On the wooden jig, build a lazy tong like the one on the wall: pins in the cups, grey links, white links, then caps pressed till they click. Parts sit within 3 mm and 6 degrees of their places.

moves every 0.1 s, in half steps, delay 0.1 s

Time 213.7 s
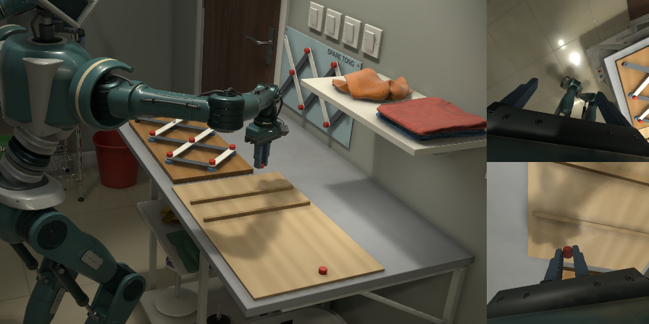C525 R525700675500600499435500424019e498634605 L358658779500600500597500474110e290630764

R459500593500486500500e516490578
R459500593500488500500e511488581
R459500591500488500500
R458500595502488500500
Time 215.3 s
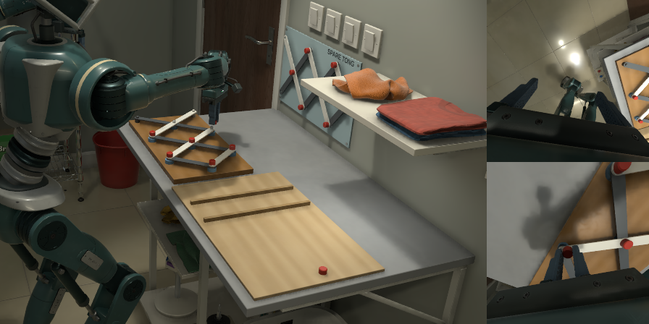C525 R487701756500600499465499406019e482636682 L358658779500600499597500474110e290630764

R498508508502500499500
hold
hold
hold
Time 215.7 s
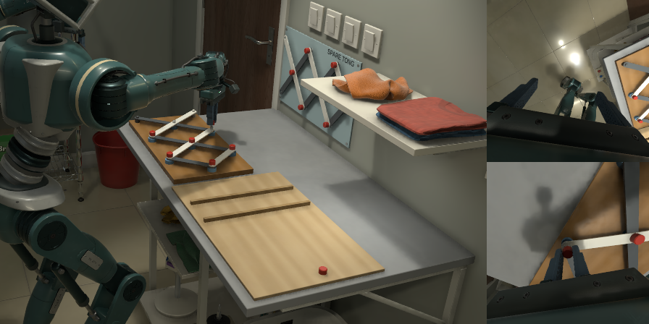C525 R486703759500600500465500406019e479637685 L358658779500600500597500474110e290630764

hold
R500500500
R500508502
R501516502
R502518500
R500516500
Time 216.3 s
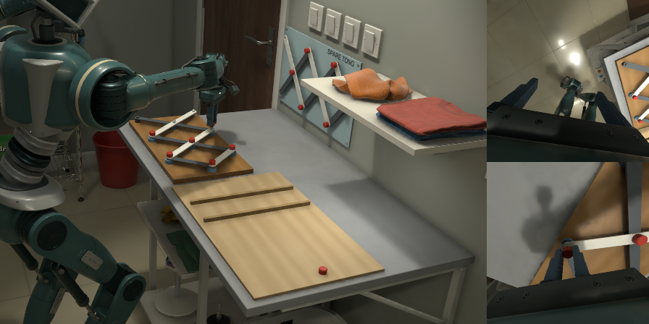C525 R486705759500600500465500406019e479638685 L358658778500600500597500474110e290630764

R500512500
hold
hold
hold
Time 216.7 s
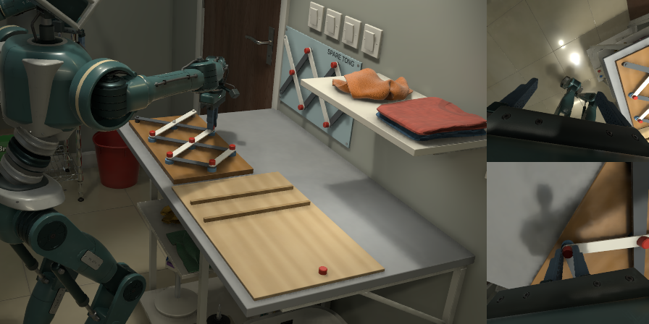C525 R486707759500600500465500406019e479640686 L358658778500600500597500474110e290630764

R500500500500500500510
hold
hold
hold
R500492500
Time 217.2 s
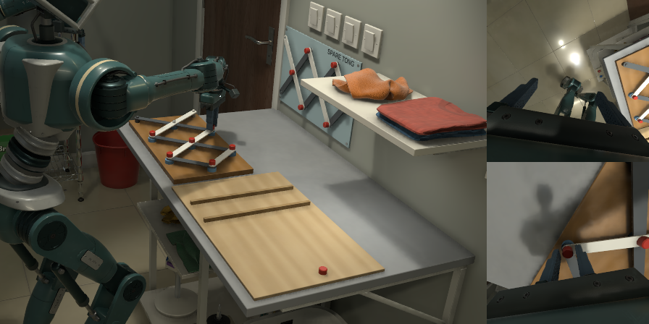C525 R486707759500600500465500406029e479640685 L358658778500600500597500474110e290630764

R500478500
R500476500500500500471
R500488500
hold
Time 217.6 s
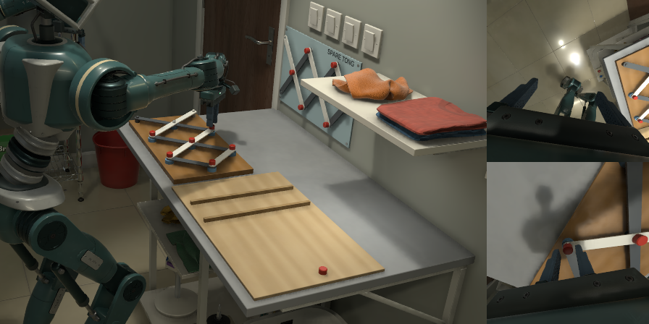C525 R486704759500600500465500406027e479638685 L358658778500600500597500474110e290630764

hold
hold
hold
R500504500
